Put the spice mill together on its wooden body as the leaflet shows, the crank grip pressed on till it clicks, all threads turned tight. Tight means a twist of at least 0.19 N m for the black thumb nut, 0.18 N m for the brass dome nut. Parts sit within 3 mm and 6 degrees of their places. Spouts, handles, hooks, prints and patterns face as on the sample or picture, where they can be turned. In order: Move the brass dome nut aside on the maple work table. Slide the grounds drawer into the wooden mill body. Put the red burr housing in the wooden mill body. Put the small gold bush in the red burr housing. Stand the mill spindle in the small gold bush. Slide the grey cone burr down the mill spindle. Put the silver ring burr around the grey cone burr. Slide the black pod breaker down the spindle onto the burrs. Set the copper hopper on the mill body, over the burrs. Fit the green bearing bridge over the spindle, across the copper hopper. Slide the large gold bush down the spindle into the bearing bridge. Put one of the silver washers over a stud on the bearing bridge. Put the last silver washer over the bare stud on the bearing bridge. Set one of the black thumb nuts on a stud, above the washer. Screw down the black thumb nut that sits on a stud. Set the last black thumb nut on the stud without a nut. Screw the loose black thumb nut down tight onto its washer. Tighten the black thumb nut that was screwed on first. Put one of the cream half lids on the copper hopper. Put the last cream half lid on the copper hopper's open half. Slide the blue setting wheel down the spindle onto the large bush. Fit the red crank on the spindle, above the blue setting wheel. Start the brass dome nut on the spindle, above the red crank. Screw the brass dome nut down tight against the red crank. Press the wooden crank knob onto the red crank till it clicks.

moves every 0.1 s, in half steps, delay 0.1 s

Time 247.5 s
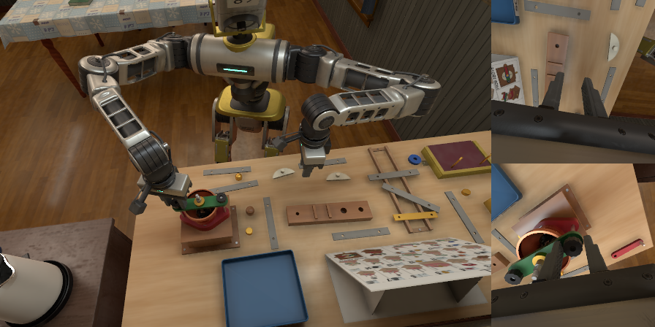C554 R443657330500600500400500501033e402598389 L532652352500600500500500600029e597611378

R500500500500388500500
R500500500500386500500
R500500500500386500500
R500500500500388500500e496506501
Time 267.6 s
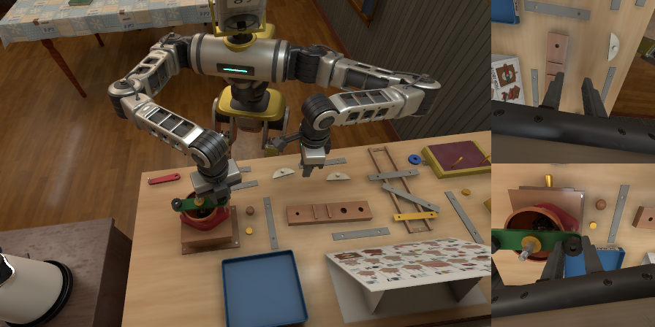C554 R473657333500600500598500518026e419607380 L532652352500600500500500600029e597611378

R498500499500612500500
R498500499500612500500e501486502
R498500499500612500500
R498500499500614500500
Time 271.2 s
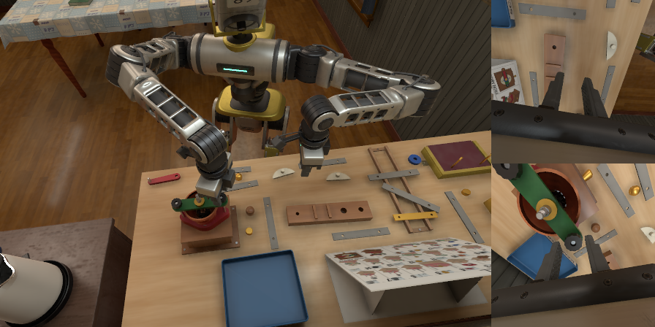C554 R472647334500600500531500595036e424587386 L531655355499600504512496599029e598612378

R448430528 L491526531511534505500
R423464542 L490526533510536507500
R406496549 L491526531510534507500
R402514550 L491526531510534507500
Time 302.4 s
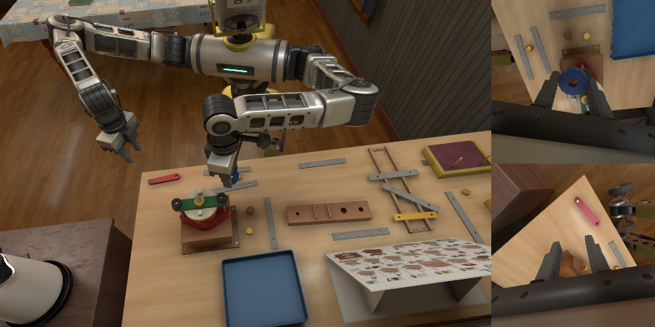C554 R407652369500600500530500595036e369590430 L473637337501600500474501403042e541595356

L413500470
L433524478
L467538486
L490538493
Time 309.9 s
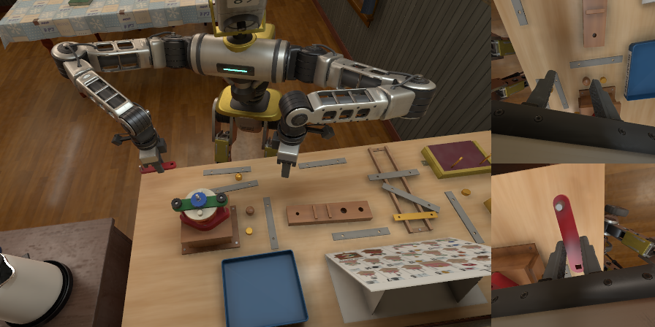C554 R422670370500600500481500598022e371602416 L519652355500600500474500403054e589606371

R550432429500504500500
R551434427498504499500
R553434428498504499500
R553432428498504499500
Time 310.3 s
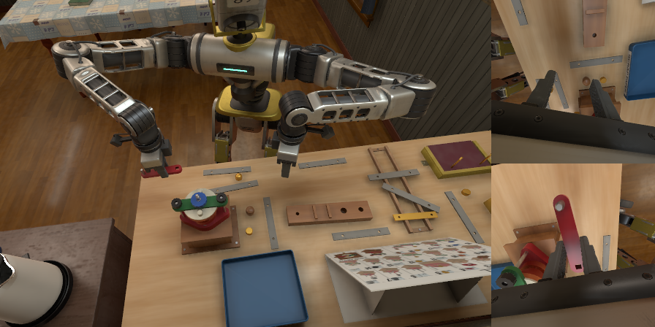C554 R433656355500600500484500599022e383595404 L519652355500600500474500403054e589606371

R551432427500506500500
R551434427500506500500
R550438429498504499500
R543466438498504499500
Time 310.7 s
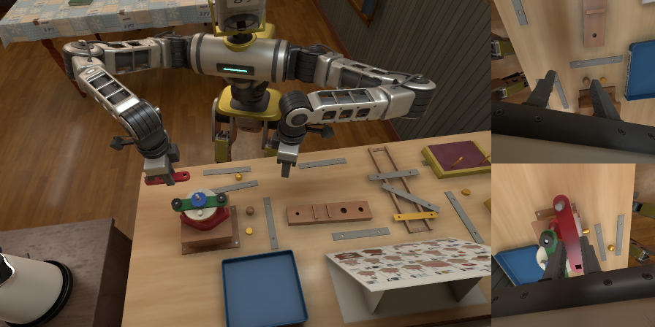C554 R444641339500600500487500599022e400590393 L519652355500600500474500403054e589606371

R533496451
R517522472
R505530489
R500528500
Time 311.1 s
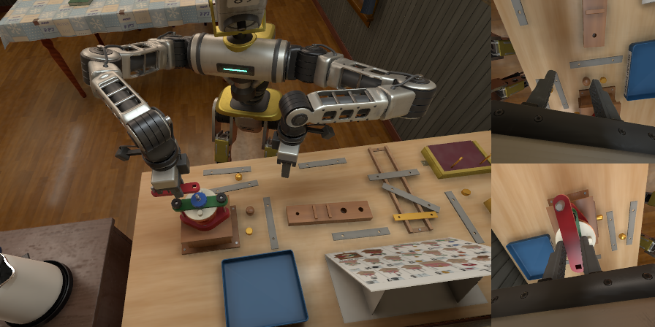C554 R450641331500600500489500599022e407592389 L519652355500600500474500403054e589606371

R499520502
R500510500
hold
hold
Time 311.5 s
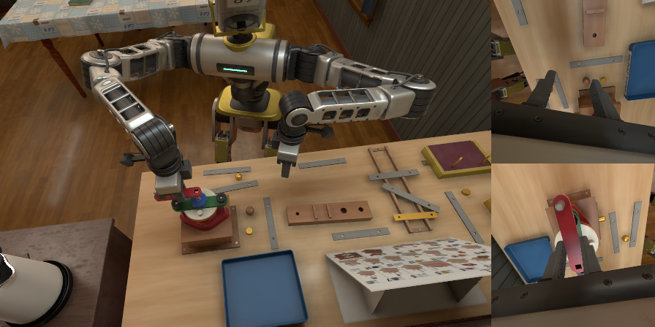C554 R450645331500600500489500599022e406593388 L519652355500600500474500403054e589606371

hold
R498502499500502500490
R496506499
R496510499
R498510499
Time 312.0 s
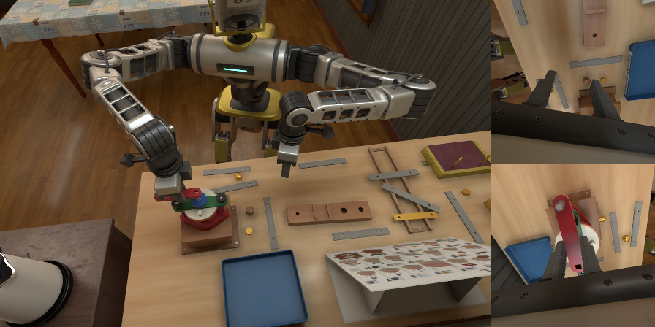C554 R449646331500600500490500599022e406594388 L519652355500600500474500403054e589606371

R500510500
R500510500
R500508500
hold
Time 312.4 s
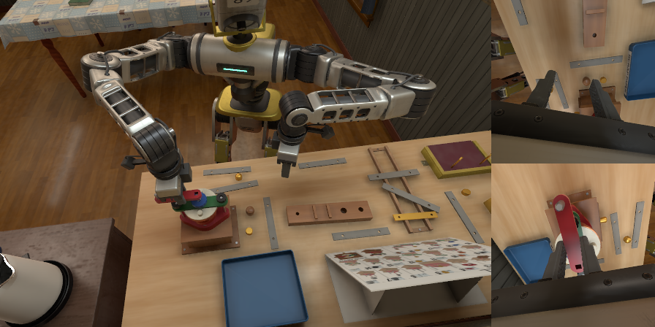C554 R449648330500600500490500599022e405594388 L519652355500600500474500403054e589606371

hold
hold
R500504500
R500510500
R500514500
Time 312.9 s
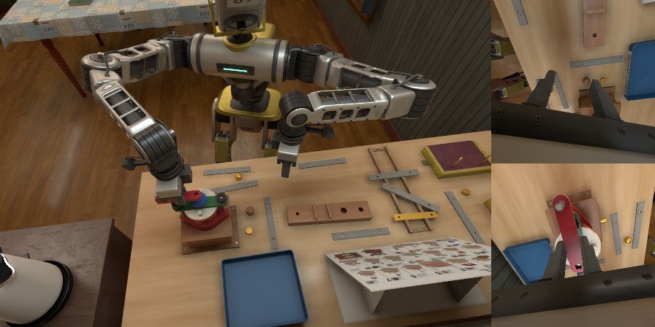C554 R449649331500600500490500599022e405595388 L519652355500600500474500403054e589606371

R500512500
R500508500
hold
hold
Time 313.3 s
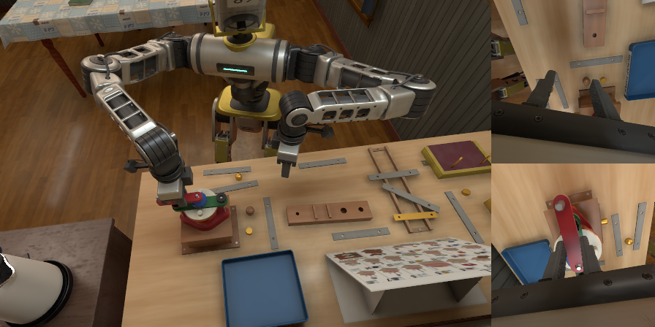C554 R449651331500600500490500599022e405596388 L519652355500600500474500403054e589606371

hold
R500506500
R500512500
R500510500
hold
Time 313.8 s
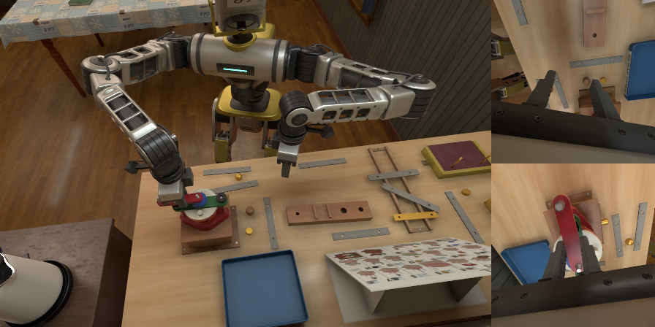C554 R449652331500600500490500599022e405596388 L519652355500600500474500403054e589606371

hold
R500504500500500500513
hold
hold
hold
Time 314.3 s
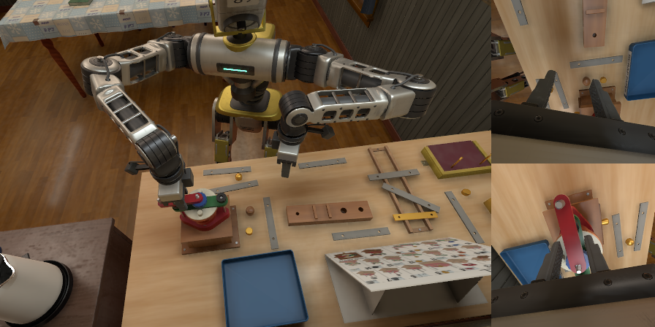C554 R449653331501600500490500599035e405597388 L519652355500600500474500403054e589606371

R502486501 L492506506500506500488
R500462500 L480516513500514500500
R494438507 L466526523500524500500
R480424517 L456532529500532500500
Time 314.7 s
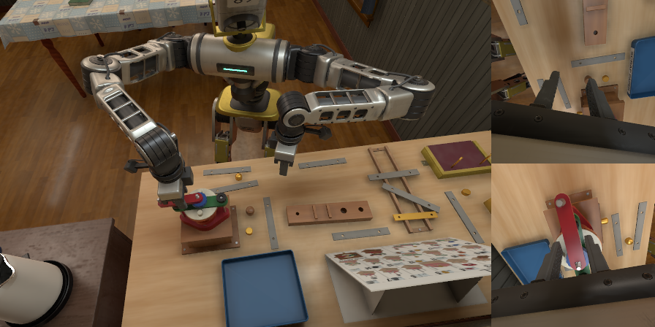C554 R449646331501600500490500599035e405594389 L516655357500600500465500406042e586607368

R461442534 L448538535500538500500
R443482552 L446540534500538500500
R429516565e419496555 L446540534500538500500
R424528567 L446540534499538502500
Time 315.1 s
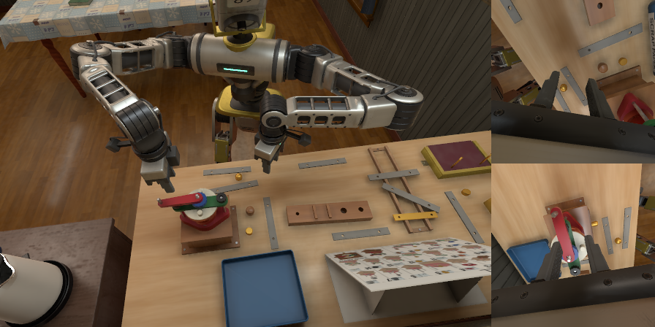C554 R440639339500600499490501599035e393590398 L506662364501600500443500418042e576609361

R426528568 L447540537501538502500e445508473
R426530568 L447540537502538501500
R426528568 L446540534500538500500
R426528566501500502500 L446540534500538500500
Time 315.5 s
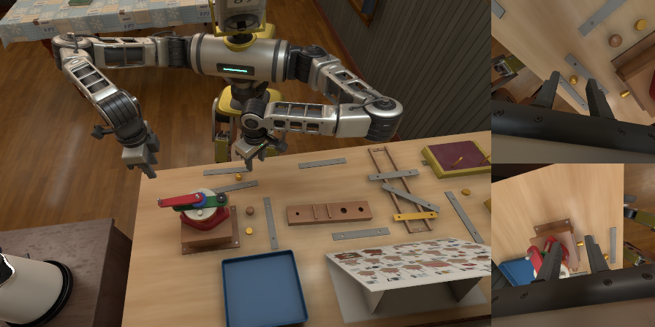C554 R424646354501600499490501599035e377594412 L494671371500600500422501437042e563611355

R434526562 L449544533500538500500
R442524554 L451550533499536502500
R455518541 L461558526499528502500
R469512528 L477562514500516500500
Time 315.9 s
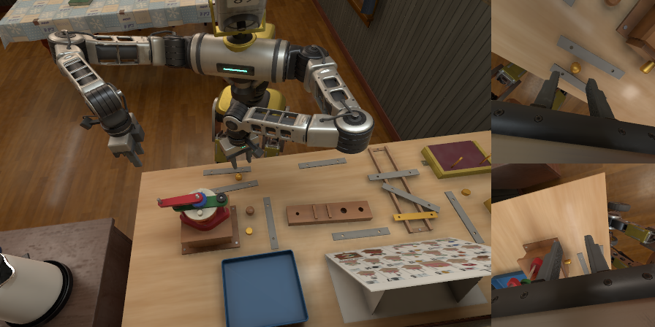C554 R409651367500600499490501599035e367599426 L483683379500600500408500462042e549617352

R483506516 L493554504
L500538500
R499500502 L500522500
hold
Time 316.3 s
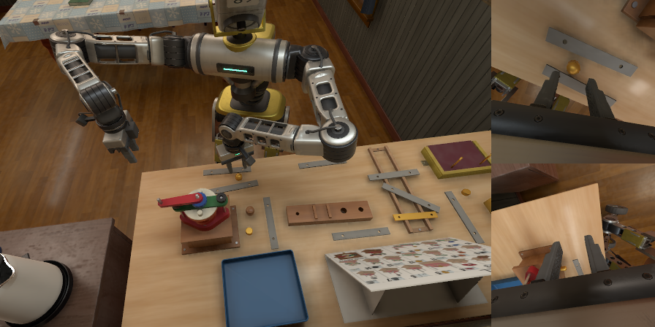C554 R407652369500600500490500599035e366600428 L482692380500600500407500464042e547623352

hold
hold
L501522498
L501544498
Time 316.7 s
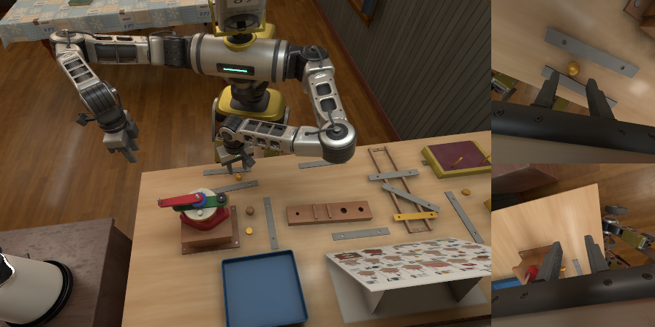C554 R407652369500600500490500599035e366600428 L482692380500600500407500464042e547624352

L502550501
L500544500e496518501
L500532500
L500522500
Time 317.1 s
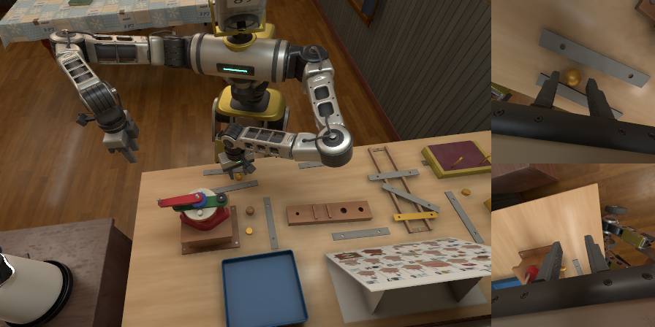C554 R407652369500600500490500599035e366600428 L482702379500600500407500464042e546628352

L500512500
hold
hold
L500498500500500500460
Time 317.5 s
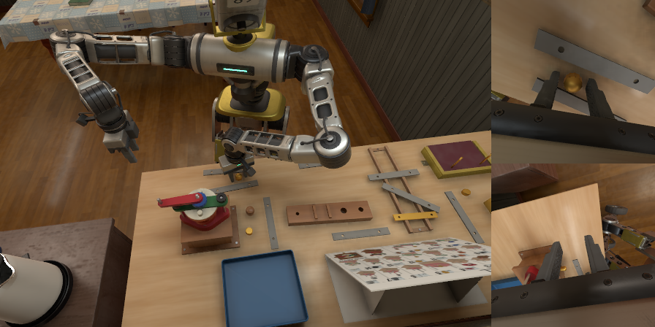C554 R407652369500600500490500599035e366600428 L482704379500600500407500464042e545629353

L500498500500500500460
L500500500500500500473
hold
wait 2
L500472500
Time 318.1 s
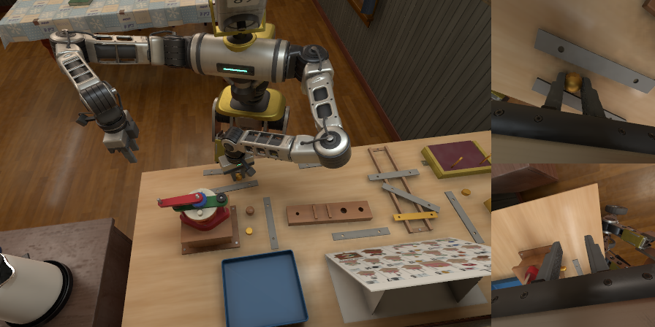C554 R407652369500600500490500599035e366600428 L482704379500600500407500464025e545629353

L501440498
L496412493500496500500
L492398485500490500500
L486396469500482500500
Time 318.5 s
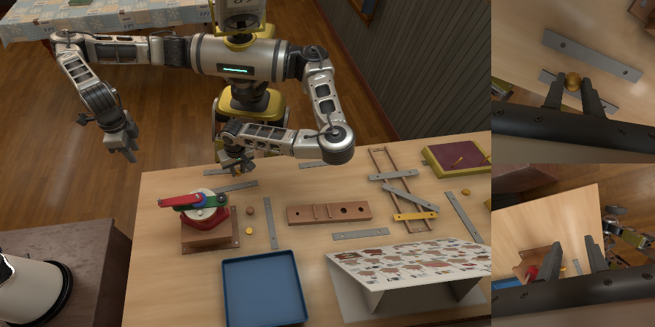C554 R407652369500600500490500599035e366600428 L481690378500600500407500462026e547620352

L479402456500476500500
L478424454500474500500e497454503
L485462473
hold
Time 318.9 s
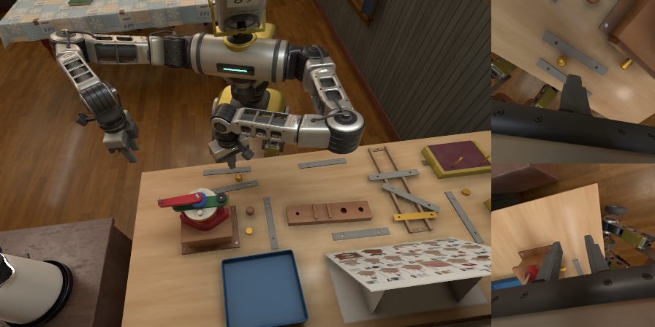C554 R407652369500600500490500599035e366600428 L477672370500600500415500448000e547611353

R500500500
L500500500500500500540
L504512507500504500540
L509530517500510500539
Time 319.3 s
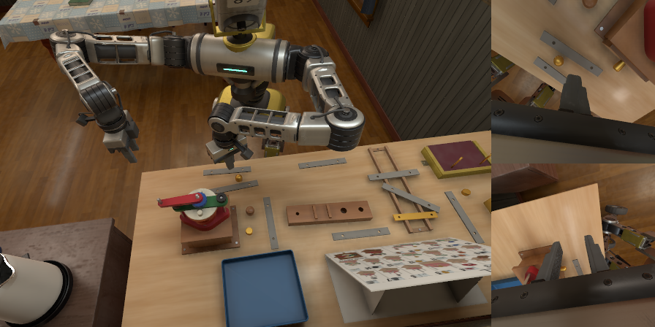C554 R407652369500600500490500599035e366600428 L477672370500600500414500448034e547612353

L517552528500518500500
L521566535500524500500
L518566532500520500500
L512554522500514500500
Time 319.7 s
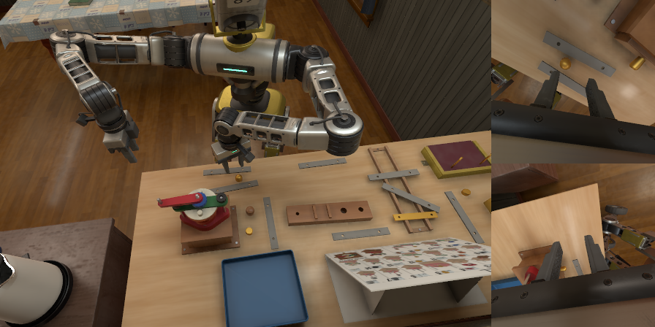C554 R407652369500600500490500599035e366600428 L481683376500600500408500460042e548619352

L507540512500508500500
L503530505
L500518500
hold
